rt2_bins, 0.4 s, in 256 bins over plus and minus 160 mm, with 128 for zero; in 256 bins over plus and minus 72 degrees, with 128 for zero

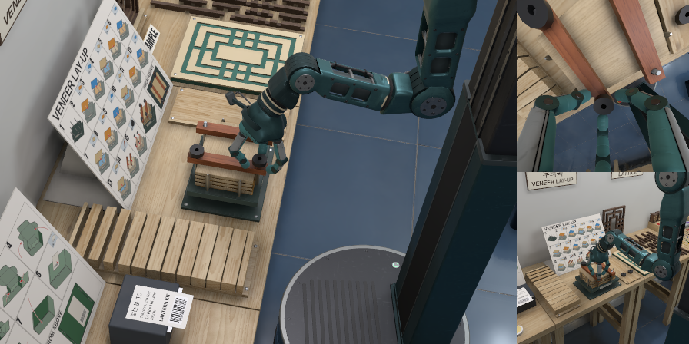R 369 30 131, 0 0 -100, -95 -30 0, 43, tips 0 -30 152, 26 15 152, -26 15 152. Base. Camera 479 1251 1487, -6 -66 -75, -100 1 7

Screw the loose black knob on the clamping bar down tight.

0 126 105 130 128 128 179 180 128 128 128 128 128 128 128 128 128 128 128 128
